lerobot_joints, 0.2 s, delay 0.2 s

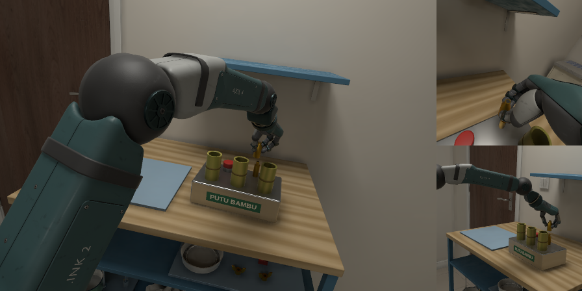R joints 5 26 75 35 39, 749 -29 175, 25 36 -90, 81 -58 0, 15, tips 15 33 124, 24 63 125, 6 62 125. Torso joints 477. Camera 39 -225 458, 84 39 -37, 46 -88 12
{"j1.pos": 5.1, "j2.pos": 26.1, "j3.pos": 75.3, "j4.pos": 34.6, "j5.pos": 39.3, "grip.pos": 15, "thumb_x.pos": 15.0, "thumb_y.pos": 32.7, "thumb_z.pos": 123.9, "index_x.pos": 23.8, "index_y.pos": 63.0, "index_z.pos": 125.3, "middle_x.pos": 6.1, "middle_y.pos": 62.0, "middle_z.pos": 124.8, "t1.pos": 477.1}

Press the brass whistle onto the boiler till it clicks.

{"j1.pos": 5.9, "j2.pos": 26.4, "j3.pos": 75.9, "j4.pos": 33.5, "j5.pos": 38.9, "grip.pos": 0, "thumb_x.pos": 17.1, "thumb_y.pos": 44.4, "thumb_z.pos": 120.3, "index_x.pos": 22.6, "index_y.pos": 56.0, "index_z.pos": 123.3, "middle_x.pos": 5.6, "middle_y.pos": 57.5, "middle_z.pos": 122.9, "t1.pos": 477.1}
